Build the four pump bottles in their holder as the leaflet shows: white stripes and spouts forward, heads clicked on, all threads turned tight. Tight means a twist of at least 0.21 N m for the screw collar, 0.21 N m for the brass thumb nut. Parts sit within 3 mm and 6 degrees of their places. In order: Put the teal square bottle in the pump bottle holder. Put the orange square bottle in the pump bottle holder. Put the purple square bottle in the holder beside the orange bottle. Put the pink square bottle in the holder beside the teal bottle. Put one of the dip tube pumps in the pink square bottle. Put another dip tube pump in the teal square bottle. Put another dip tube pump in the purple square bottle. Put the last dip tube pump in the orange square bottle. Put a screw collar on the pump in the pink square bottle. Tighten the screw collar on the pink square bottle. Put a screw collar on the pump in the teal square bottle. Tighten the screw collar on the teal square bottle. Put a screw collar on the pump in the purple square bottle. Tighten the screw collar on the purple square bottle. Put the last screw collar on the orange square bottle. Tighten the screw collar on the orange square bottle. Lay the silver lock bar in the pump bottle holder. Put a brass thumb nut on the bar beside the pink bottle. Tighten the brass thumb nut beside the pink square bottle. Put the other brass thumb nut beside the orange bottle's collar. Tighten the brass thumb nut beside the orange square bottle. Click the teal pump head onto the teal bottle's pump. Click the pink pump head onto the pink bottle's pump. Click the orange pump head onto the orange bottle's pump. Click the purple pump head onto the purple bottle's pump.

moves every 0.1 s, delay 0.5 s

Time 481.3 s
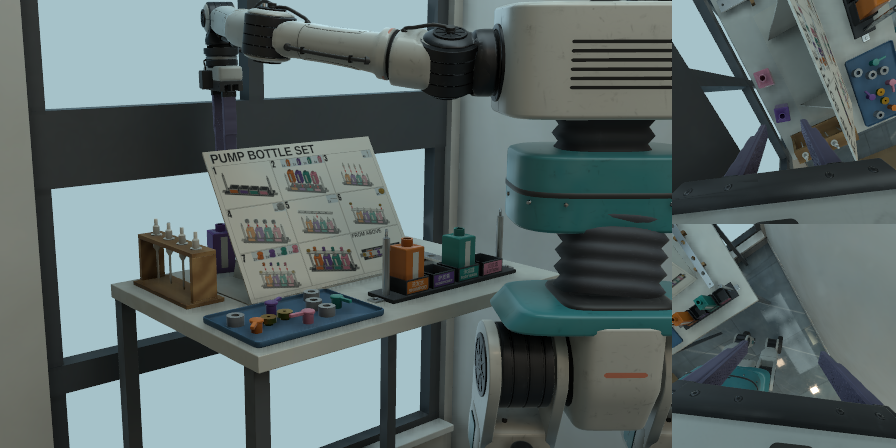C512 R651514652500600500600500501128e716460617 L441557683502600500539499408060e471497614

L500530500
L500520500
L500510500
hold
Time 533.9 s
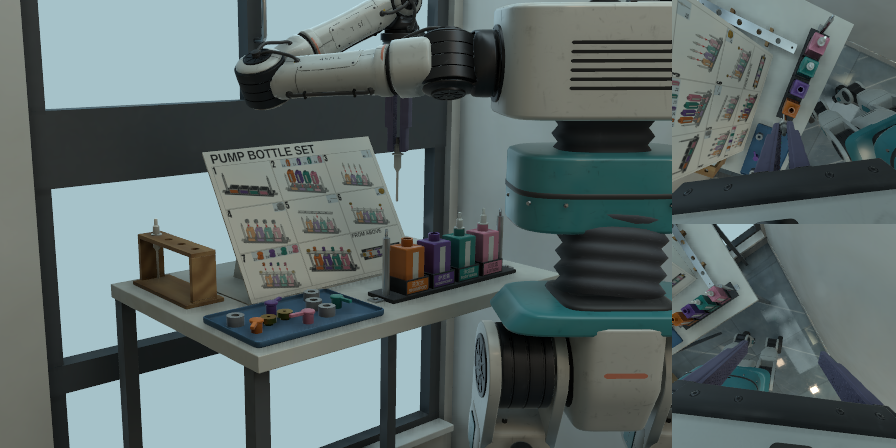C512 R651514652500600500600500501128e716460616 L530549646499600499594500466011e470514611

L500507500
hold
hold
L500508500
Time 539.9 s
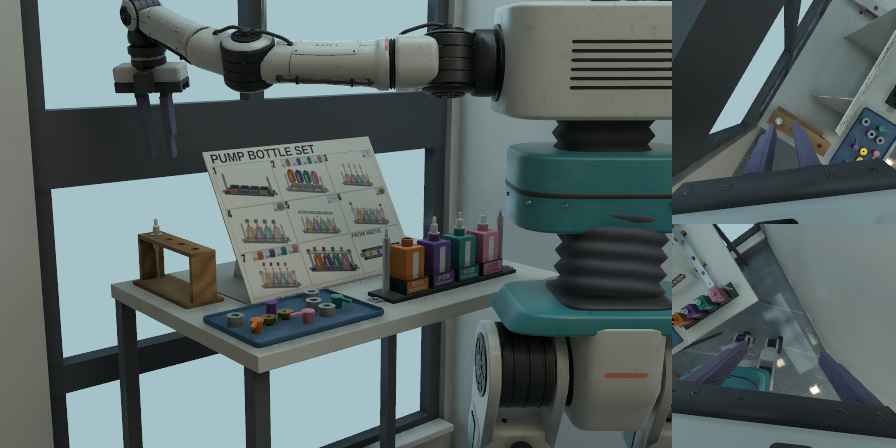C512 R651514652500600500600500501128e716460616 L414555656505598519598498481028e465507595

L500511500
hold
hold
hold
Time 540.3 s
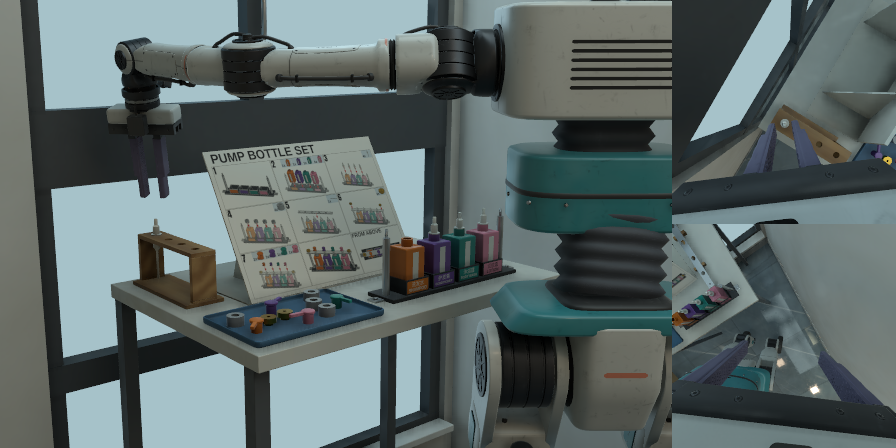C512 R651514652500600500600500501128e716460616 L411572657504598519598500482028e465510594

L500506500
L500513501
L500516501
L500515501
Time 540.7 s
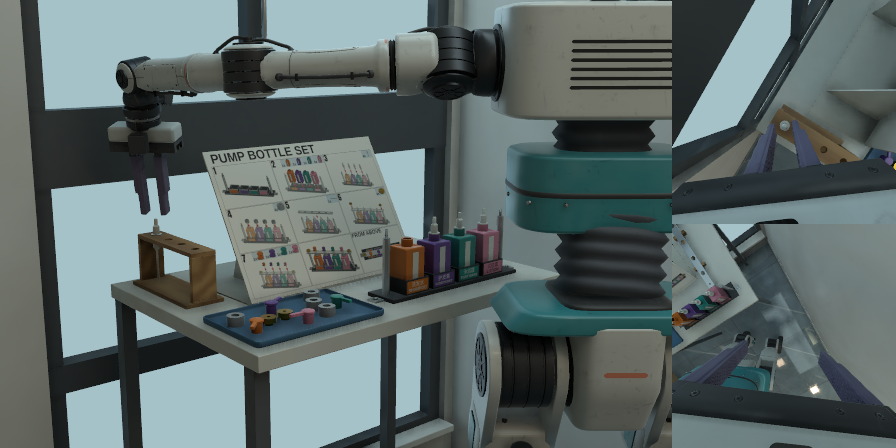C512 R651514652500600500600500501128e716460616 L411580657503598520598500482028e465511594

L501513500
L500510500
L500506500
L500502500
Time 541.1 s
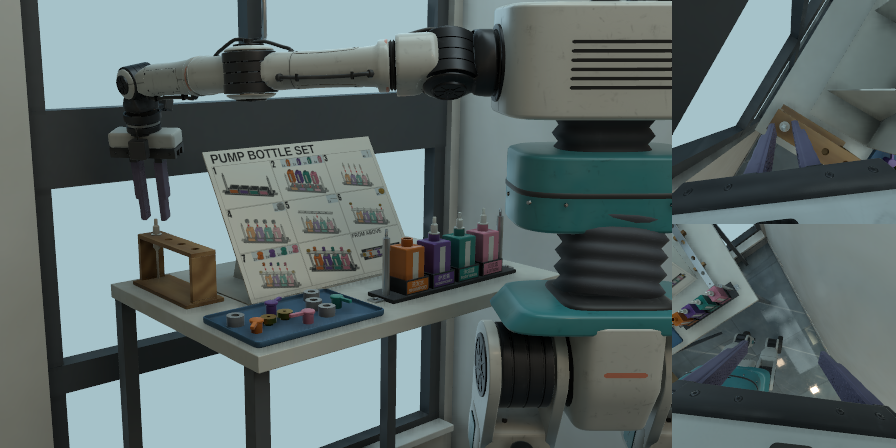C512 R651514652500600500600500501128e716460616 L411584657503598520598500482028e465511594

hold
L500499499500500500471
L500500500
hold
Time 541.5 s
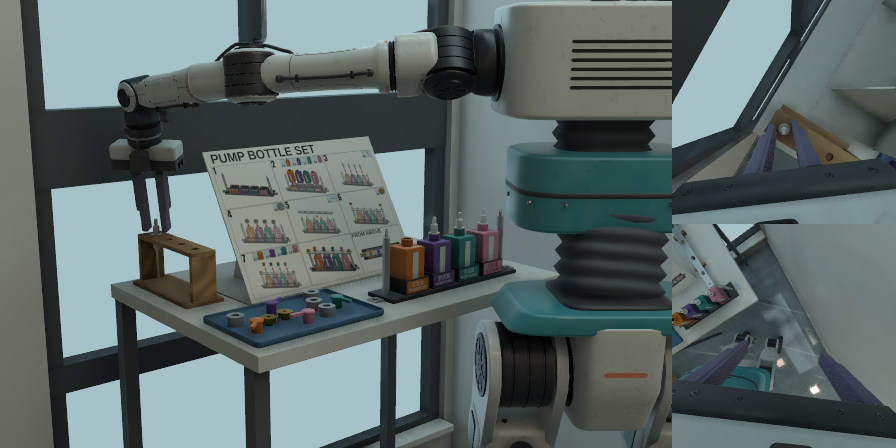C512 R651514652500600500600500501128e716460616 L411589657504598520598500482028e466513595

hold
hold
hold
hold
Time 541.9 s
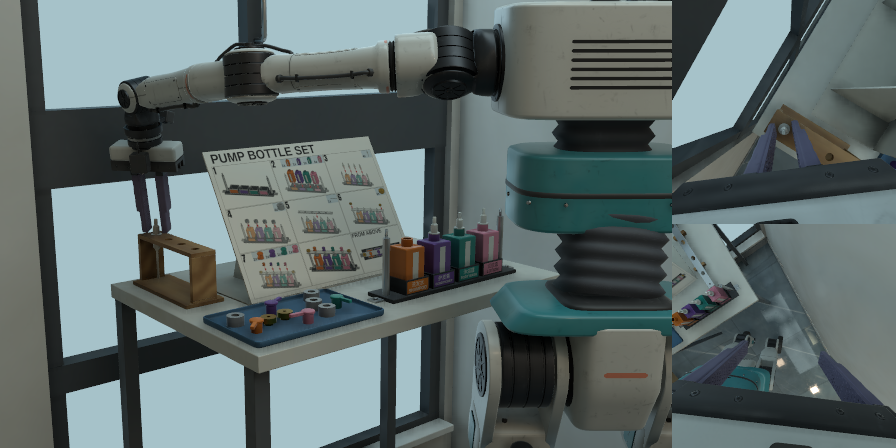C512 R651514652500600500600500501128e716460616 L411589657503598520598500482028e466513595

hold
L500489500
L500477500
L500468499
L500463500
L500461500
L501460500
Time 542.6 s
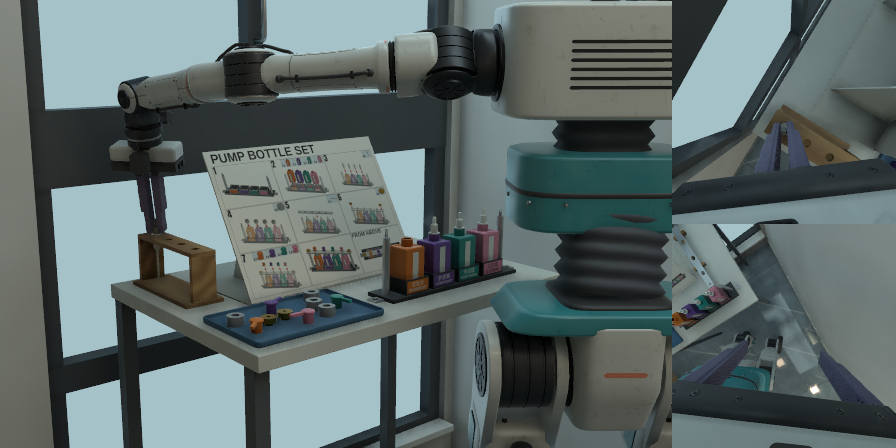C512 R651514652500600500600500501128e716460616 L411589657504598520598500482011e466513595

L504455498
L509451495
L521454487
L535462479499501500500
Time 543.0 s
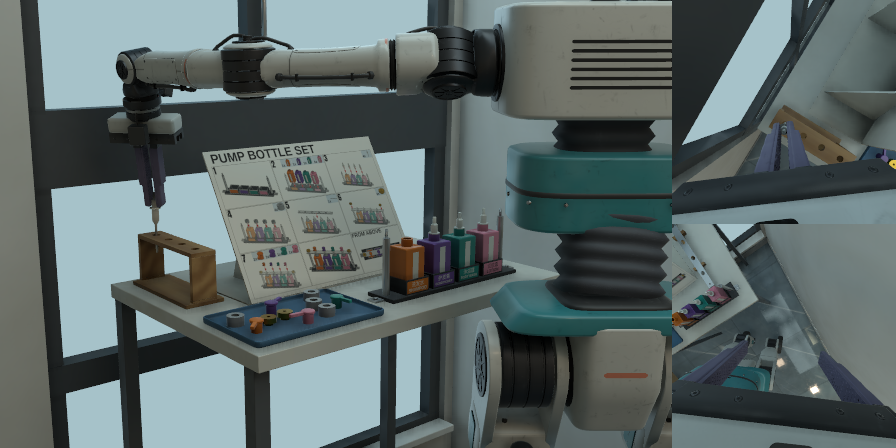C512 R651514652500600500600500501128e716460616 L411576657503598520598500482011e465510593

L545477472e501490445
L552493469500502498500e506492442
L555503468e511495442
L556506468500502497500
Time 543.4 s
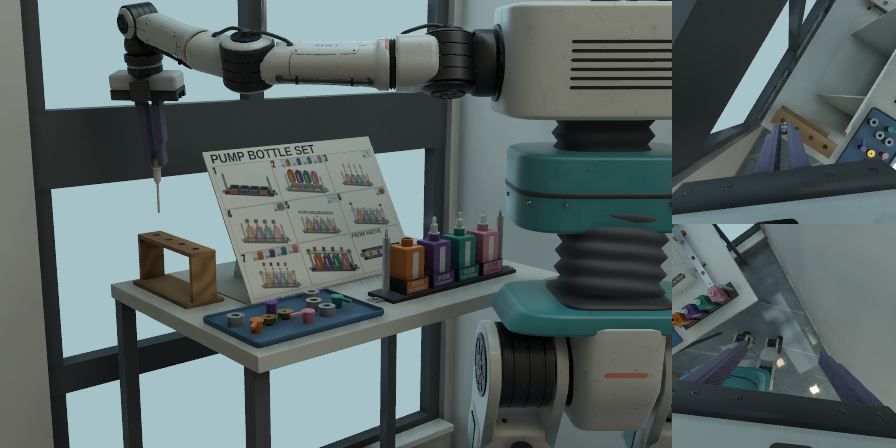C512 R651514652500600500600500501128e716460616 L414554655503598520598501482011e465507593

L557506471500502498500
L558506474499502498500
L560506480499502498500e515501469
L561507486500502498500e512505478
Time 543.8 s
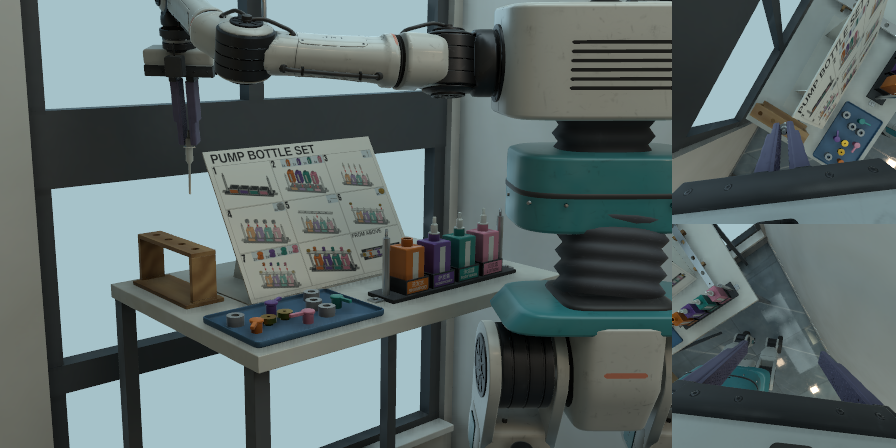C512 R651514652500600500600500501128e716460616 L434545643502598519598502480011e466502570

L562507494500502498500
L563506503499502498500
L562506512499502498500
L560506519500502498500e484501531
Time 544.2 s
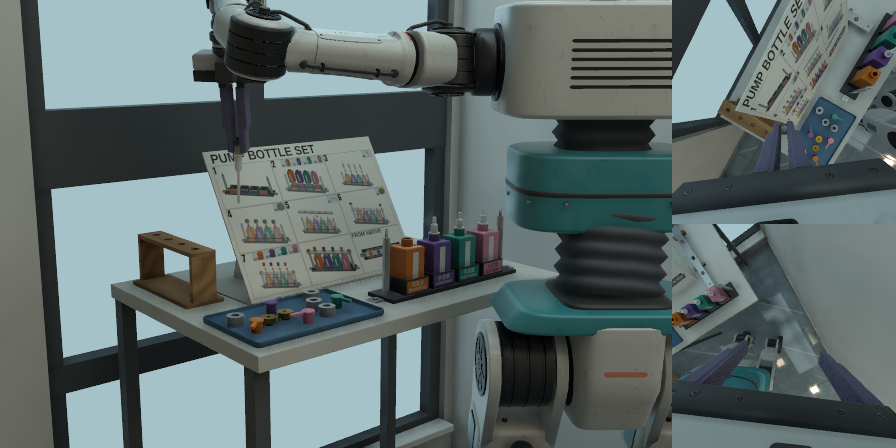C512 R651514652500600500600500501128e716460616 L458547631502598519598502478011e473501549

L558506526500502498500
L555506531500502498500
L554506533
L553505534500502499500
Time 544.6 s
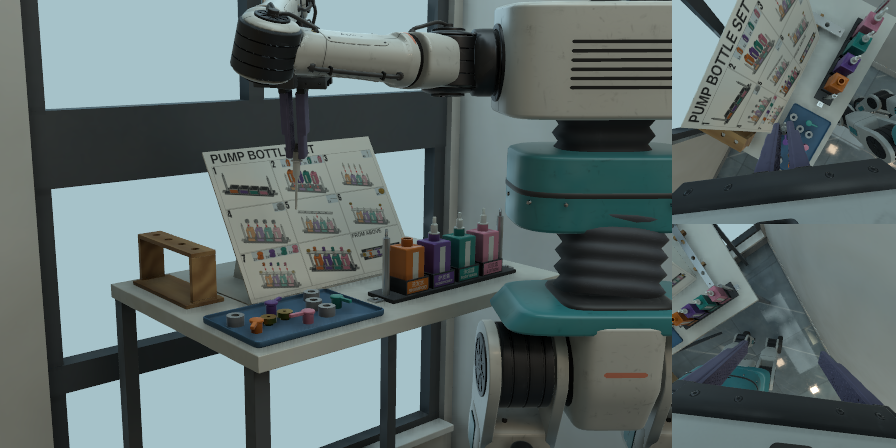C512 R651514652500600500600500501128e716460616 L485550630503598519597502476011e476501544

L552505534
L551505534501501499500
L547506531501501499500e517513572
L541508527
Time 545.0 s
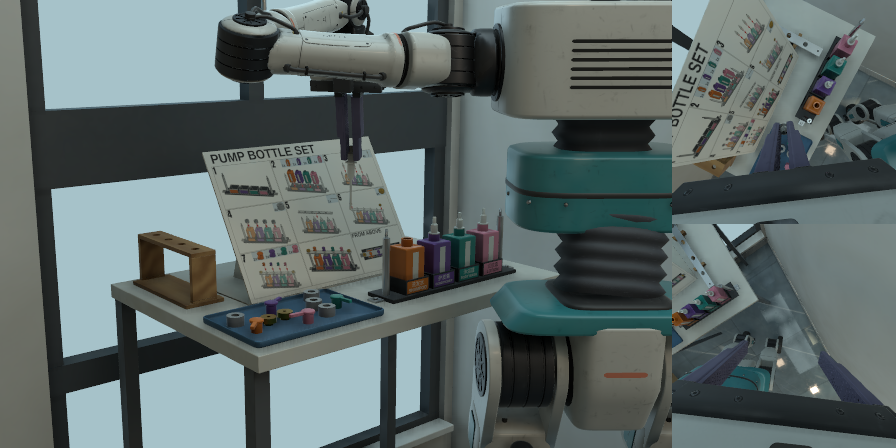C512 R651514652500600500600500501128e716460616 L509552642504598519596501474011e468502564

L528510519501501500500
L515511510
L506507503500501499500
hold
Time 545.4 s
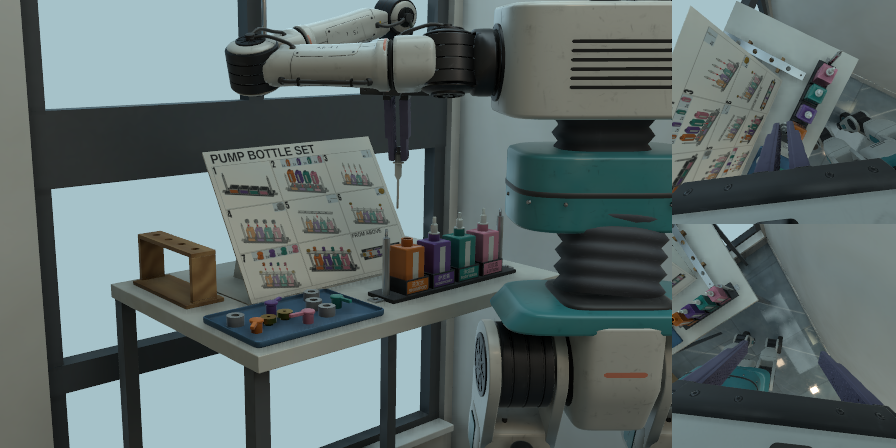C512 R651514652500600500600500501128e716460616 L531554658505598519596500472011e466509601

L500501500
hold
B499500501
B490500511
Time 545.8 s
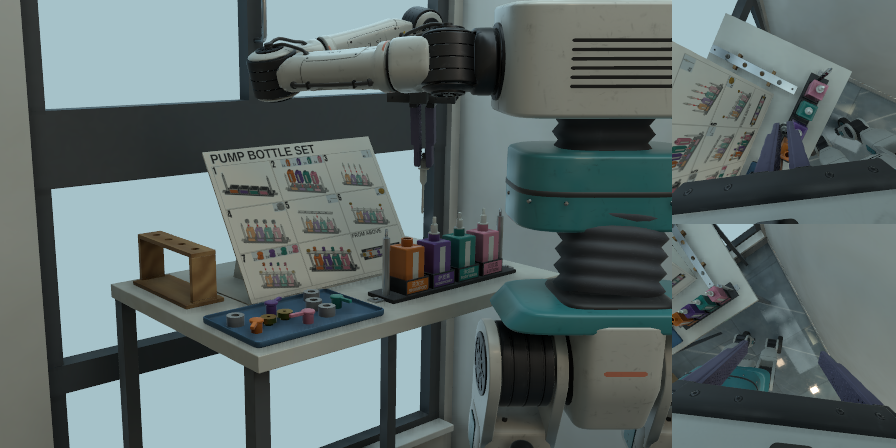C512 R651514652500600500600500501128e716459616 L542558665505598519596500471011e473512620

B476500527
R499499497 L499498497501500500500 B465499539
B464499540
B475499528
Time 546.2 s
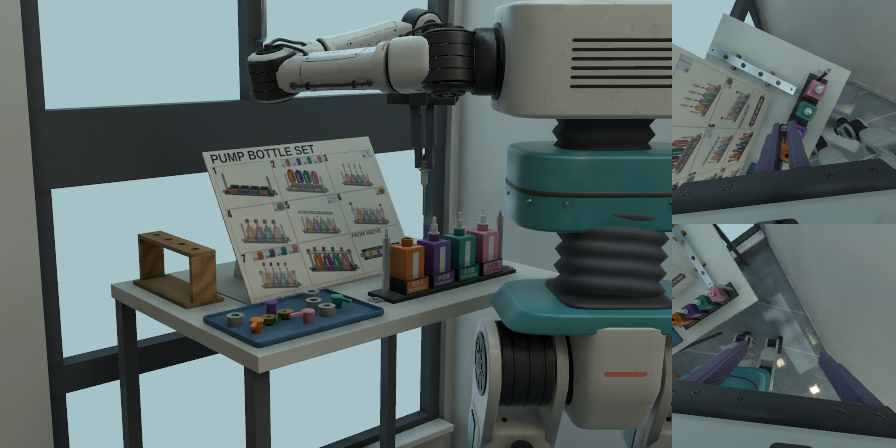C512 R651514652500600500600500501128e716460616 L542559665506598519596500470011e473513619

hold
L501502504
hold
hold
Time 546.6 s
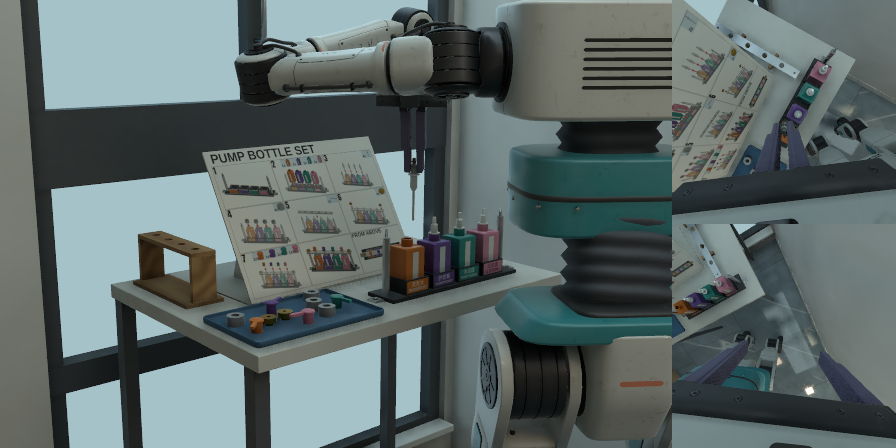C512 R645514645500600500600500510128e713460616 L534559648504598519598500479011e471513601

hold
hold
hold
L500505500
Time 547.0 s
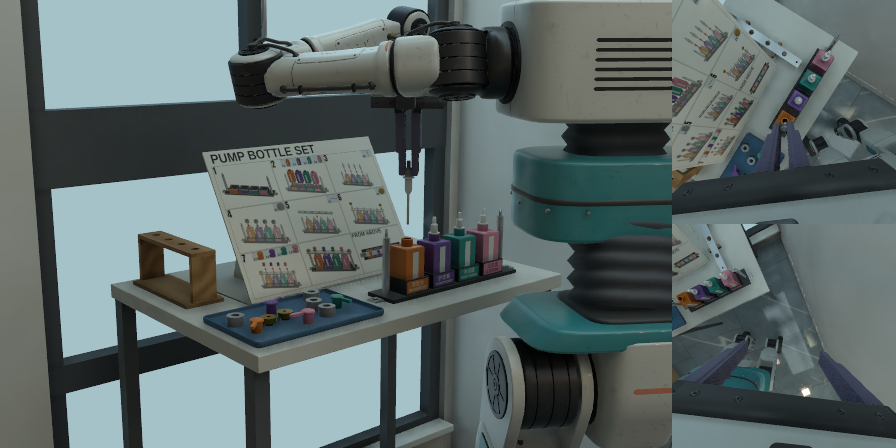C512 R643514643500600500599500513128e711459614 L532559642503598519598500482011e470513588

L500509500
L499507500
hold
hold
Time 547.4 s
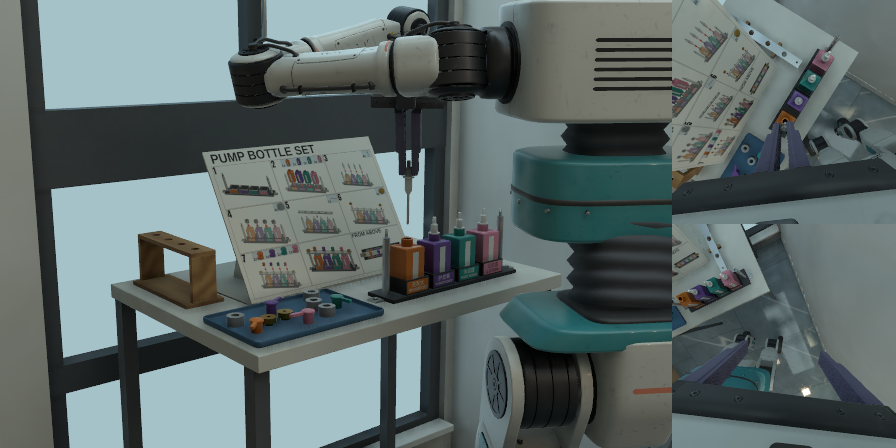C512 R643514643500600500599500513128e711459615 L532559642504598520598500482011e470513589

hold
L500508500
L500516500
L500522500
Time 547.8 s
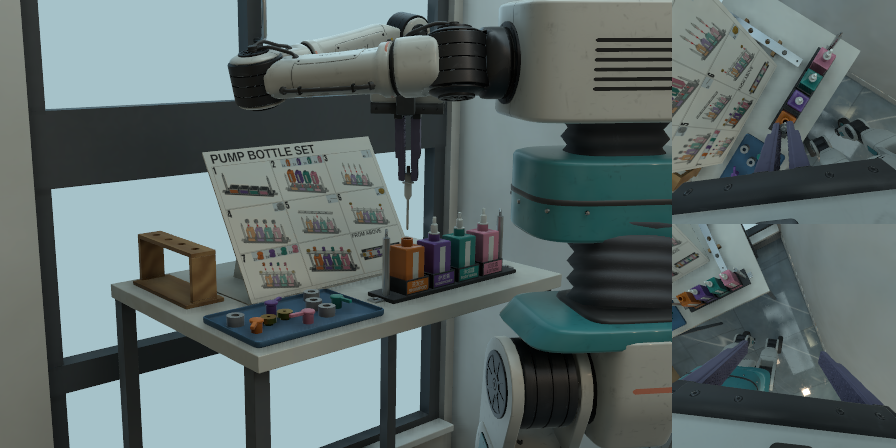C512 R643514642500600500599500513128e711459615 L532561642503598520598500482011e469514588

L500526499
L499527499
L499526500
L500523500
L500518500
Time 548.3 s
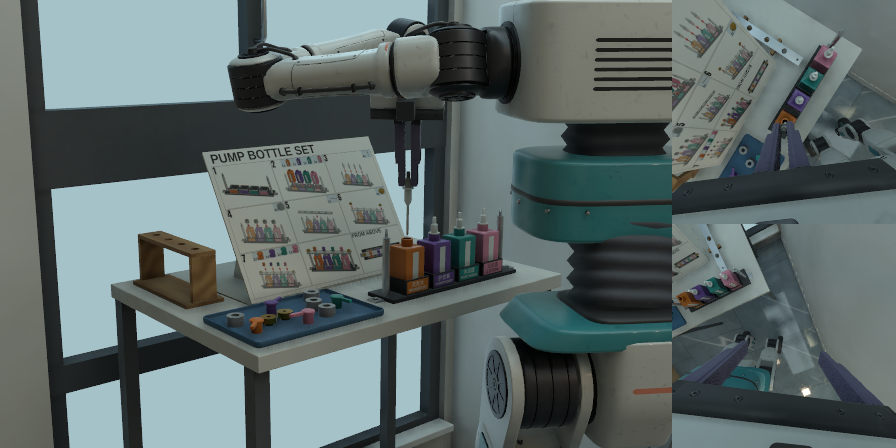C512 R643514642500600500599500513128e711459615 L532565642503598519598500482011e469515587

L500513500
L500510500
L500510500
L500510500
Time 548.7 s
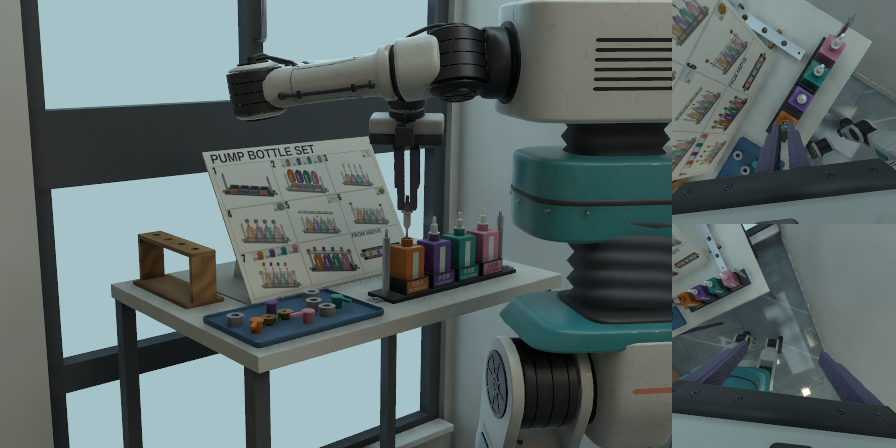C512 R643514642500600500599500513128e711459615 L532576642503598519598500482011e469518585

L500509500
L500508500
L500505500
hold
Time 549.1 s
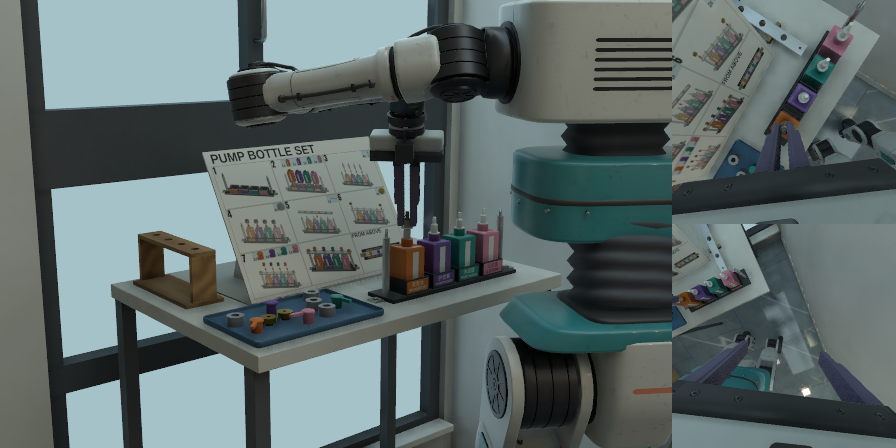C512 R643514642500600500599500513128e711459615 L532583641503598519598500482011e469520584

hold
L500500500500500500515
hold
hold
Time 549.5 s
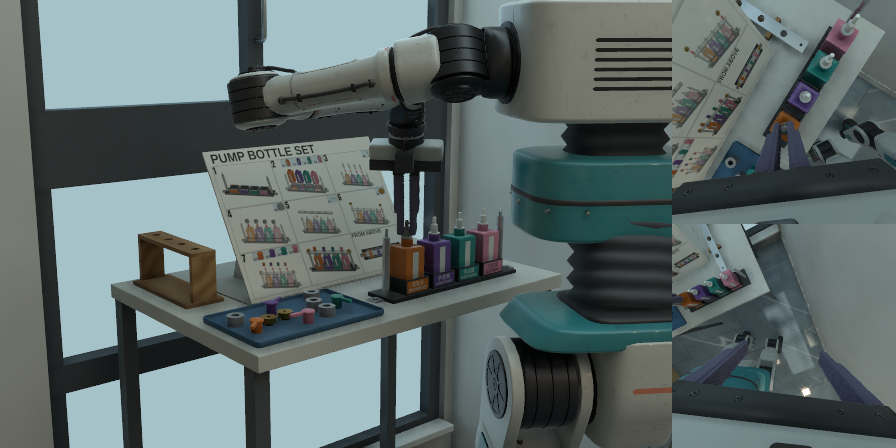C512 R643514642500600500599500513128e711459615 L532587642503598520598500482011e469522584

hold
hold
hold
hold
hold
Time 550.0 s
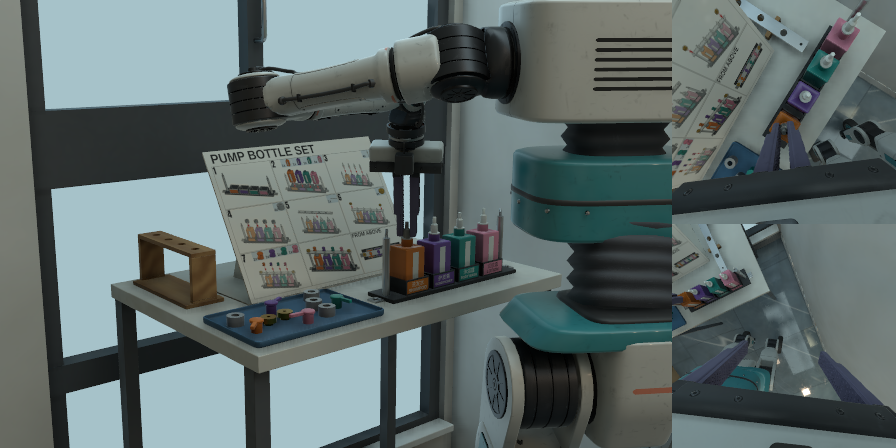C512 R643514642500600500599500513128e711459615 L532587642503598520598500482023e469522583

L500491500
L499480500500499500500
L493468498499496500500
L485464496498492500515
L473476492496485500500
L461494487494479500500
L454512485494475500500
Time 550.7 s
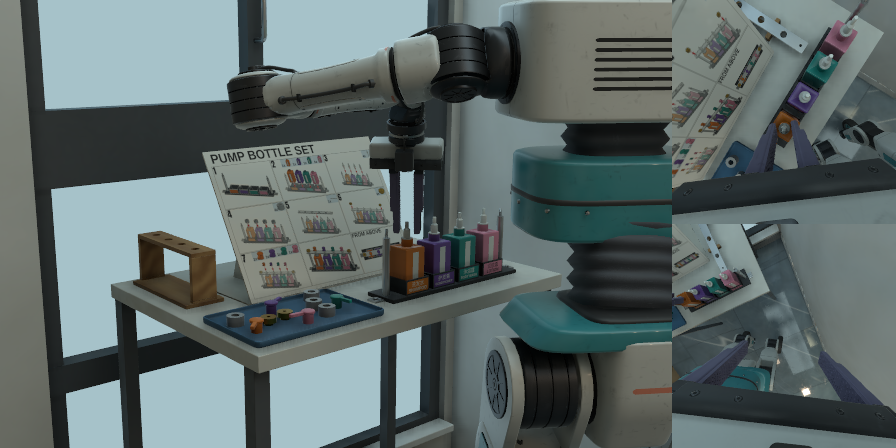C512 R643514642500600500599500513128e711459615 L532585642504598520598500482026e469522584

L452524484494473500500
L453529484494473499500
L455530485494474498500
L459532487495477498500
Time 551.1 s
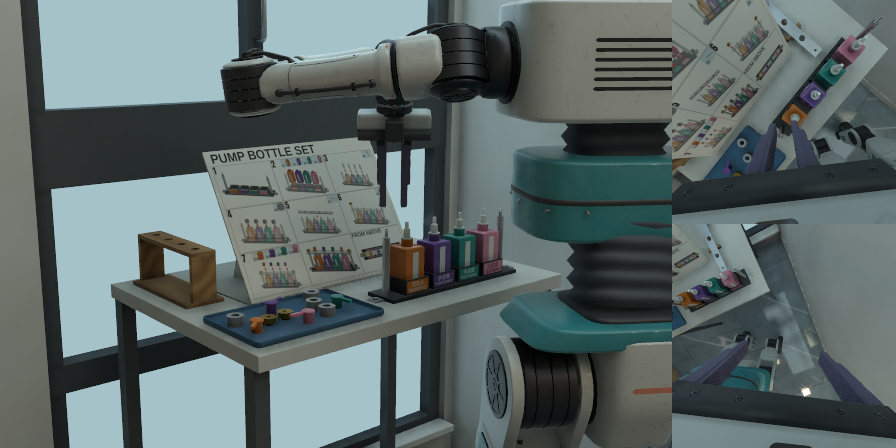C512 R643514642500600500599500513128e711459615 L523573639501599516600499499026e467516580

L466535488496481499500
L475537491497486499500
L483536494499490499500
L491528497500495500500
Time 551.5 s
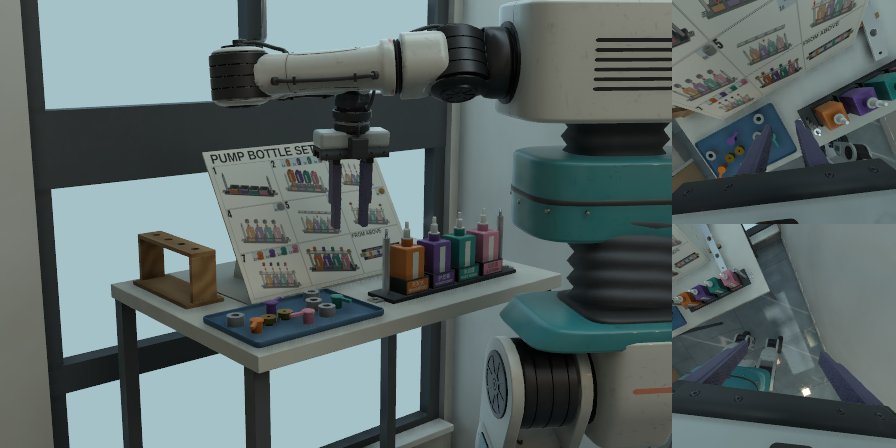C512 R643514642500600500599500513128e711460615 L502583632498600506592499539041e465512565

L497518499
L500509500
L500503500500500500500
hold
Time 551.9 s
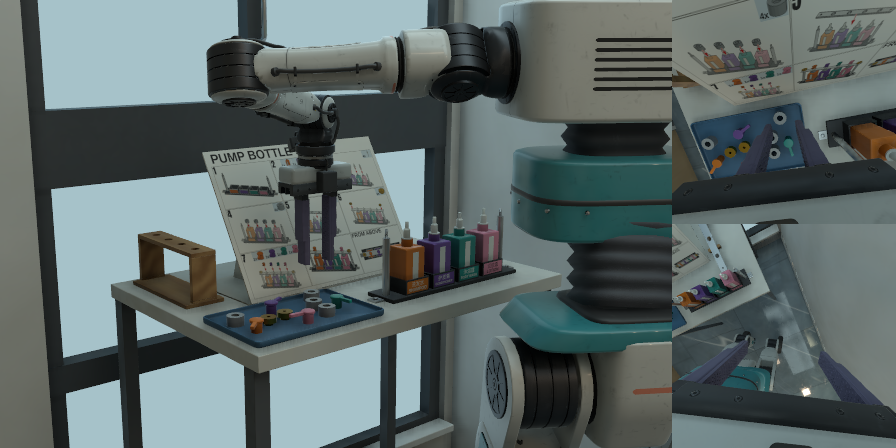C512 R643514642500600500599500513128e711460615 L489599627500600500579500562041e465510559

hold
L500499501
hold
L500503500
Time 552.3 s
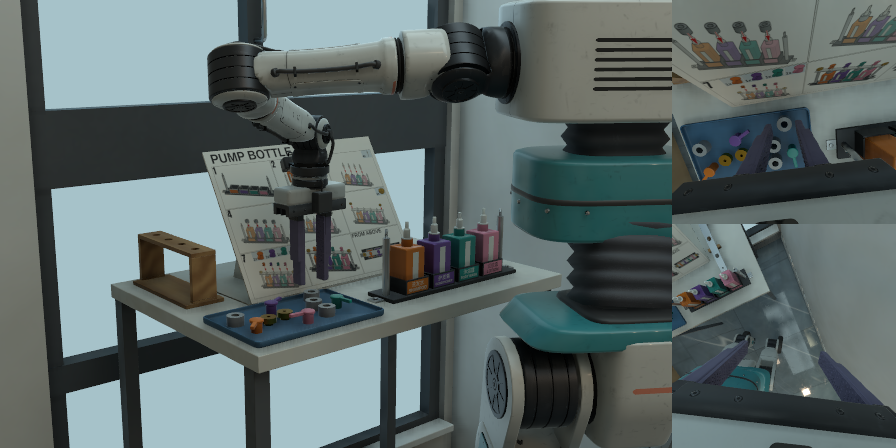C512 R643514642500600500599500513128e711459615 L487606627500600500577500564041e465512560

L500508500
L501512500
L501514500
L500513499
L500511500
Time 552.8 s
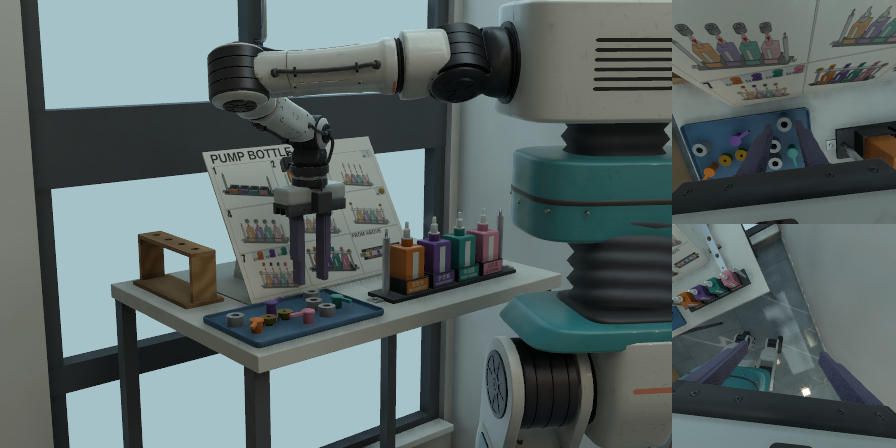C512 R643514642500600500599500513128e711459615 L487606627500600500577500564041e465512560

L500507501
hold
hold
L500500499500500501460
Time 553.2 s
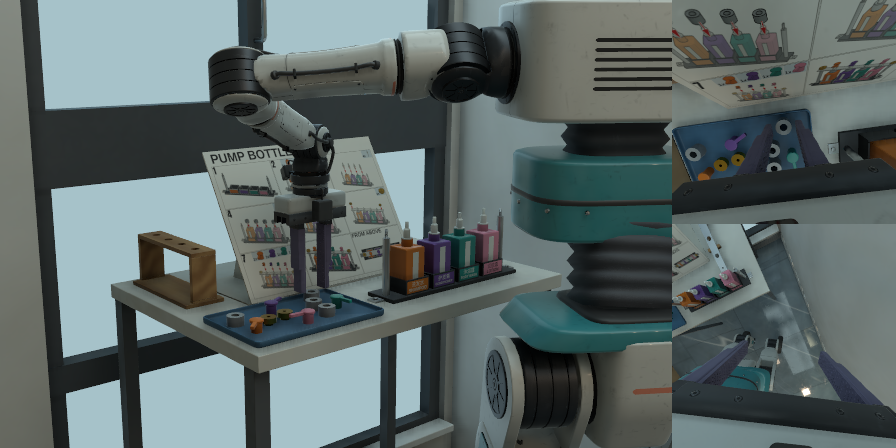C512 R643514642500600500599500513128e711459615 L488611627500600500577500564041e465514561

hold
L500500500500500500500
hold
hold
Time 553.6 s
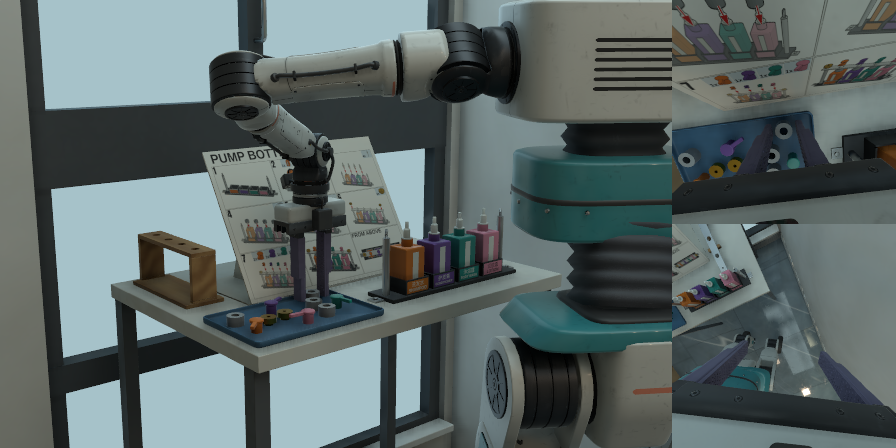C512 R643514642500600500599500513128e711459615 L488614627500600500577500564041e465515562

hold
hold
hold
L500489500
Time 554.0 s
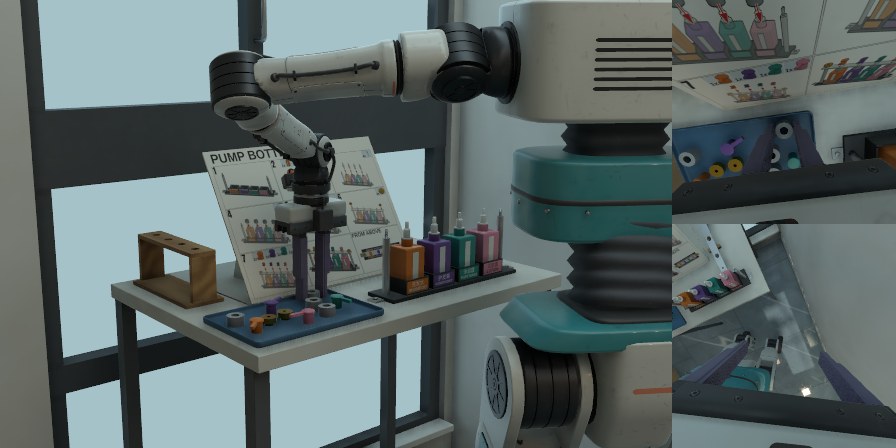C512 R643514642500600500599500513128e711459615 L488614627500600500577500564029e465515562

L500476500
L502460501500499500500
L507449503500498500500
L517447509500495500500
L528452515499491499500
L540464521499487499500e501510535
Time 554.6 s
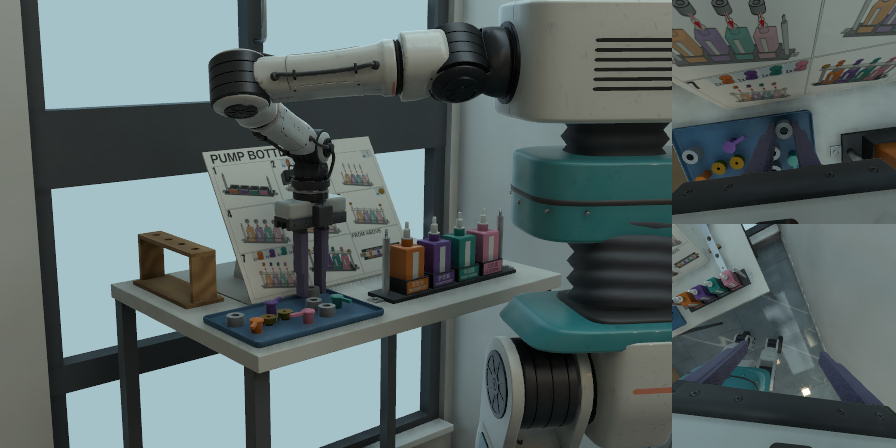C512 R643514643500600500599500513128e711459615 L487610627500600500577500564029e465514562

L548477526499484500500
L553487529500483500500
L555493529500482500500
L554494529500482500500
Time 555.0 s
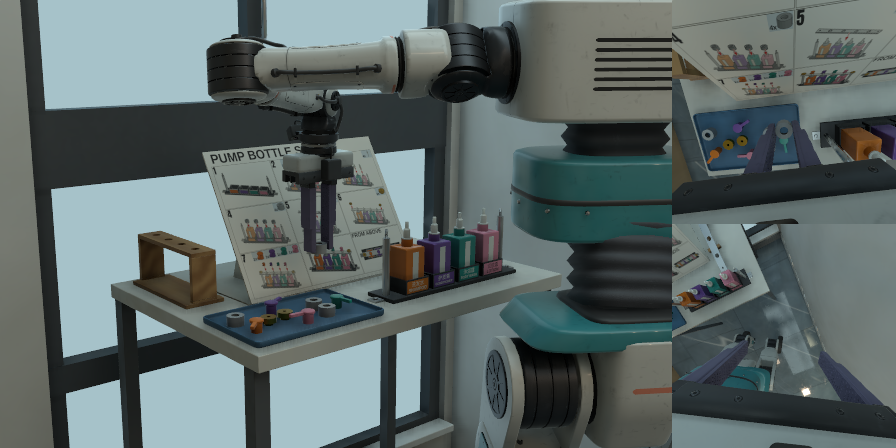C512 R643514642500600500599500513128e711459615 L493589629499600501573500568029e465510559

L554494529500482500500
L555495529501482500500
L555495529501482500500
L554495528501482499500
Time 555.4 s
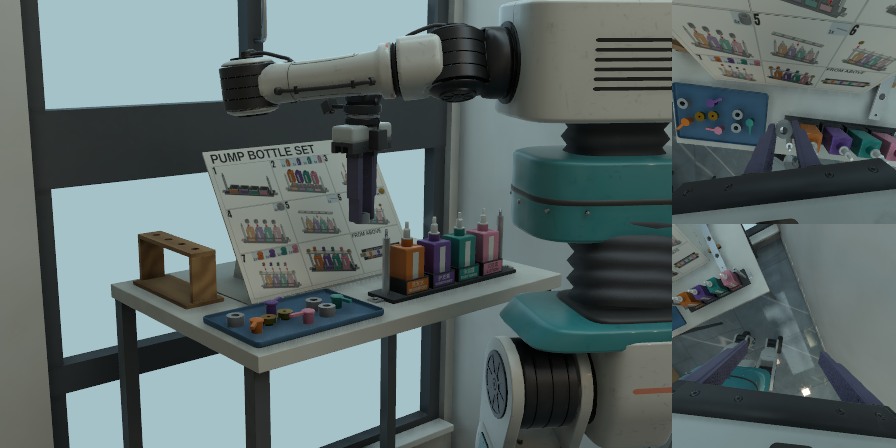C512 R643514642500600500599500513128e711459615 L514580641500600500554500584028e467516578

L554494529501482499500
L554494529501482500500
L553495528501483500500
L549498526501484500500
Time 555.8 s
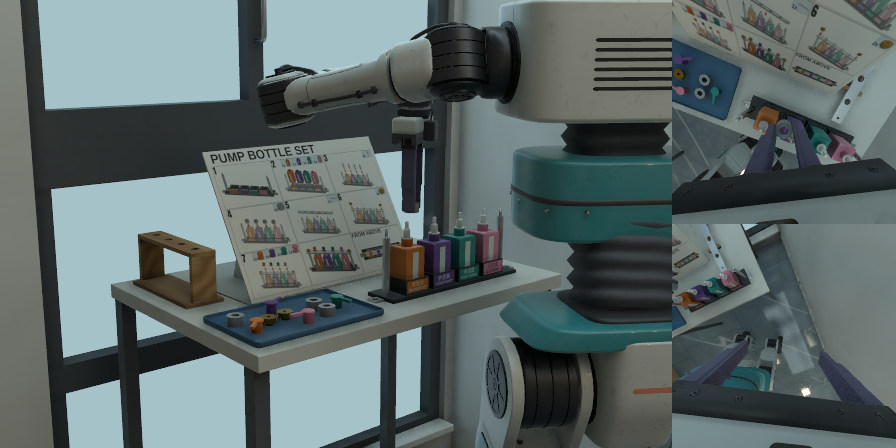C512 R643514642500600500599500513128e711459615 L538577654499600500530501596028e479523604

L542501523501486499500
L529505516501490499500
L515508509501495499500
L506506504501498499500
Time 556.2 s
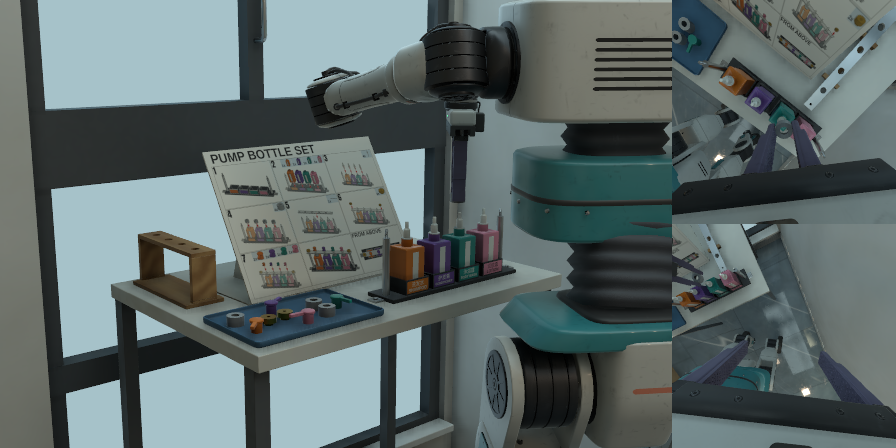C512 R643514642500600500599500513128e711459615 L561575667499600499502501600028e498524624

hold
hold
hold
L494502498
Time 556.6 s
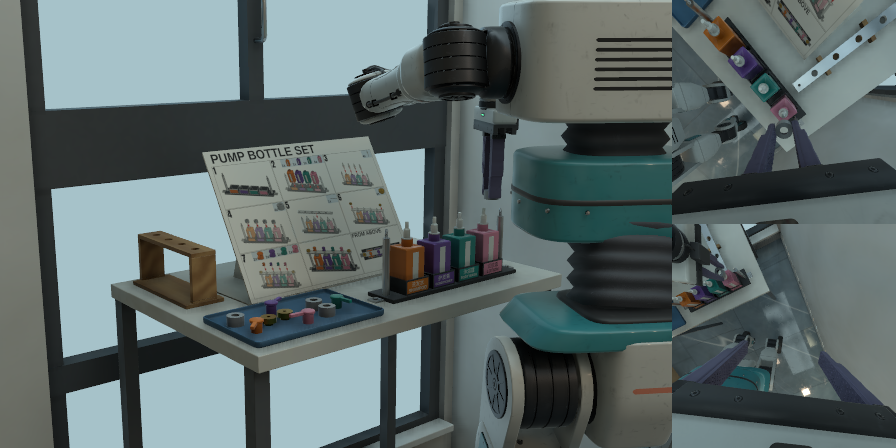C512 R643514643500600500599500513128e711459615 L577576675499600499484501599028e516523633

L489505497
L488507497
L490509498
L494510499
L498511499
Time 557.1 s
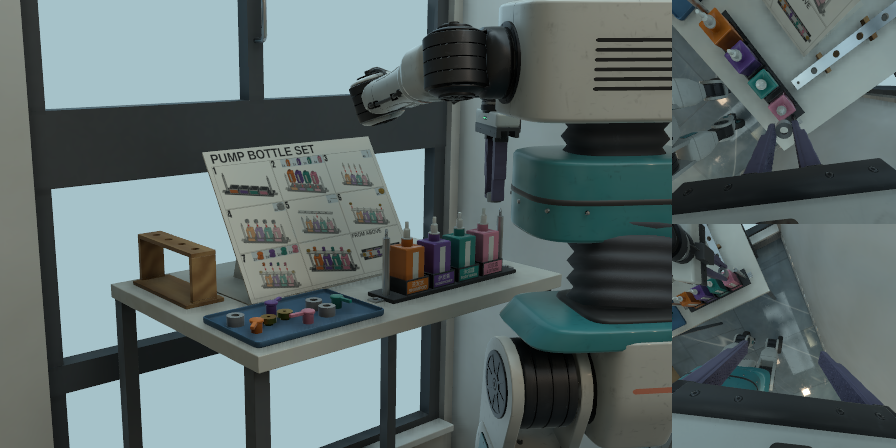C512 R643514642500600500599500513128e711459615 L578577676500600500483500599028e517524634

L499511500
L499510500
L500510500
L500509500500502500500
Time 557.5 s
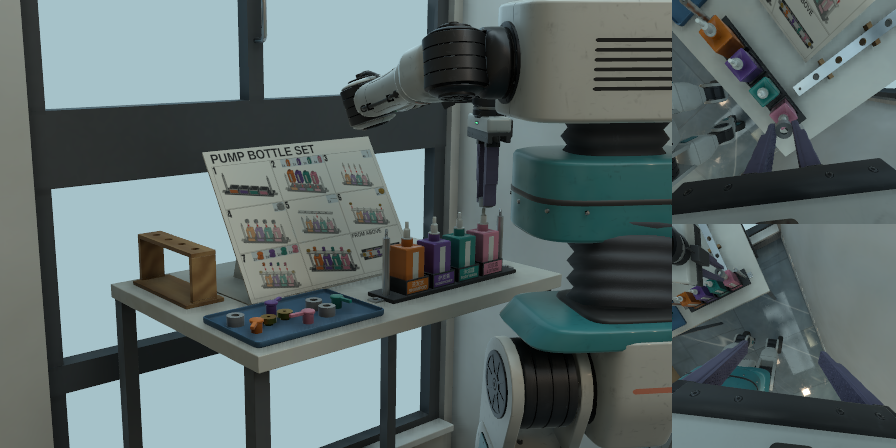C512 R643514642500600500599500513128e711459615 L574579674500600500483500599028e513526631

L500507500500512500500
L500505500500522500500
L500504500500529500500
L500503501500533500500
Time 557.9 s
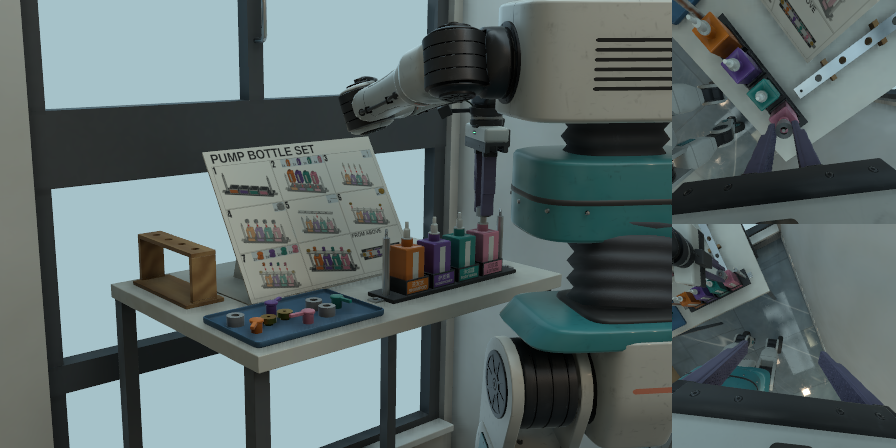C512 R643514642500600500599500513128e711459615 L573584674500600500483500599028e512528631

L500504500500534500500
L500505500500531500500
L500505500500520500500
hold
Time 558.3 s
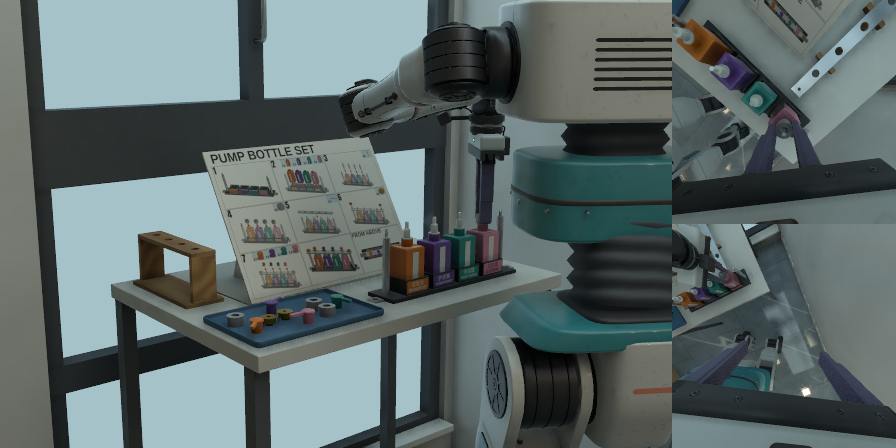C512 R643514642500600500599500513128e711459615 L573588674500600500501500600028e512529630

hold
hold
L500501500
L500502500500502500500
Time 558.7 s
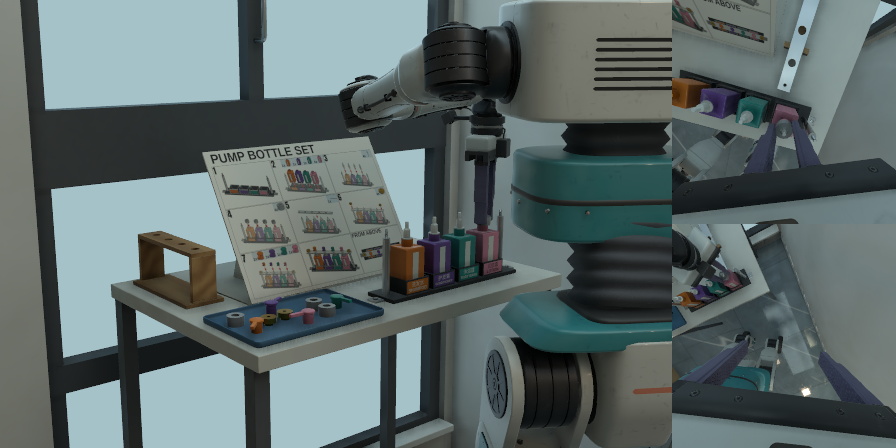C512 R643514642500600500599500513128e711459615 L573588674500600500548500588028e512527631

L500502500500512500500
L500502500500525500500
L500502500499541500500
L500502500499553500500
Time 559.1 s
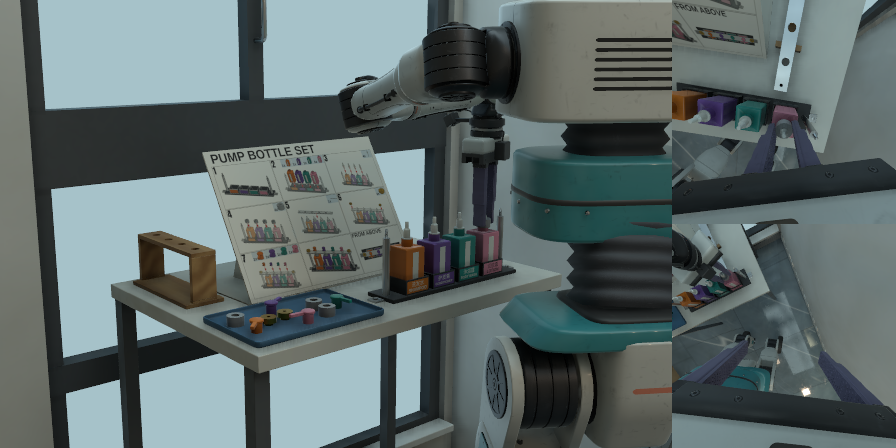C512 R643514642500600500599500513128e711459615 L573589674500600500554500584028e512527631

L500502500500557500500
L500502500501558500500
L500503500500559500500
L500503500500559500500
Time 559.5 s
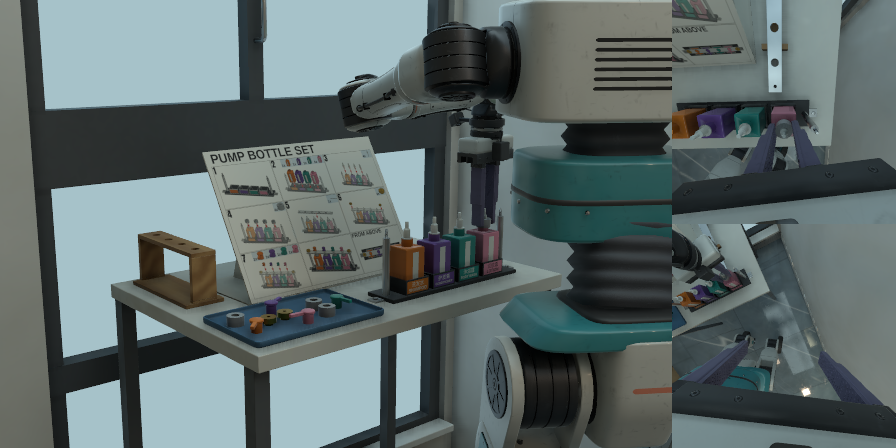C512 R643514642500600500599500513128e711459615 L573589674500600500574500567028e512527631

L500503500500559500500
L501503500500559499500
L501503500499559499500
L501503500500559500500
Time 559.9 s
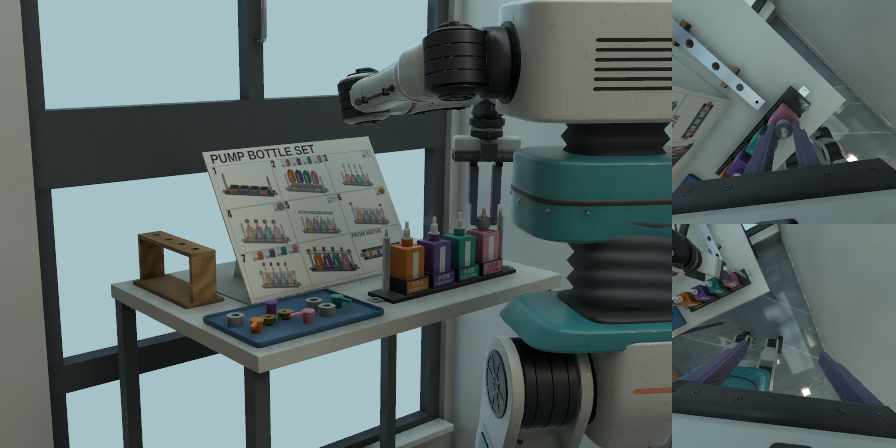C512 R643514642500600500599500513128e711459615 L573589674500600500599500487028e511524631

L501503500500559500500
L501503500500559499500
L501503500499559499500
L501503500499559500500
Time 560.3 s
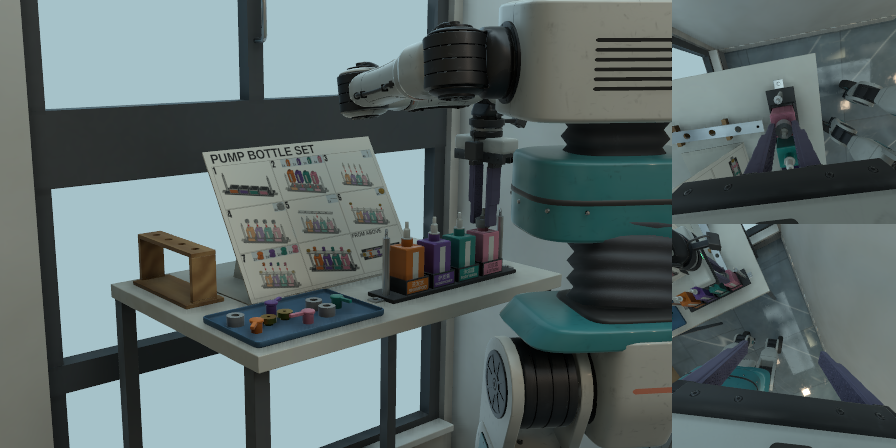C512 R643514642500600500599500513128e711459615 L573589674500600500562500421028e511521632

L501504499500559500500
L501504499500559499500
L501504499499559500500
L501503500499559500500
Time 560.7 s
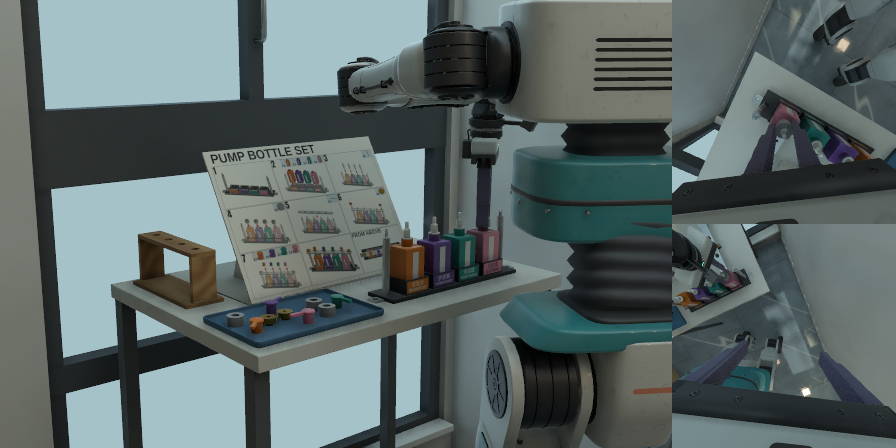C512 R643514642500600500599500513128e711459615 L573589674500600500468500405028e511519632

L500503499499559500500
L500503499499557500500
L500503499499546500500
L500503499499533500511
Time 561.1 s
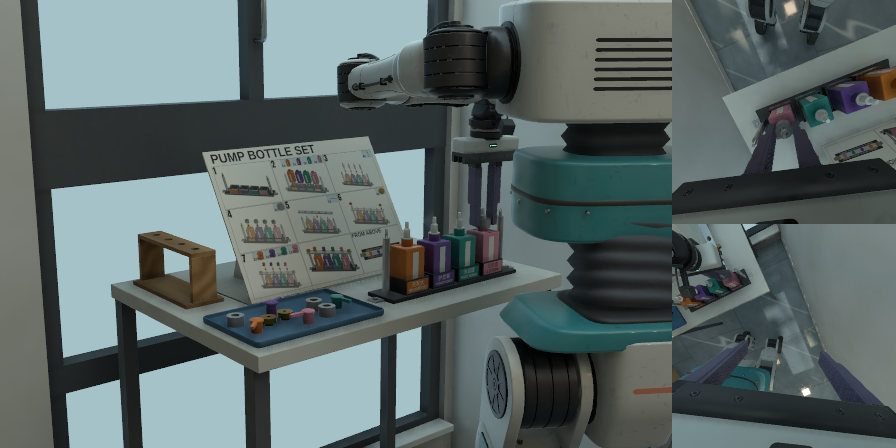C512 R643514642500600500599500513128e711459615 L573590674500600501406500466028e510518632

L500503499500518500500
hold
L500501500500501501500
L500500500500499501500
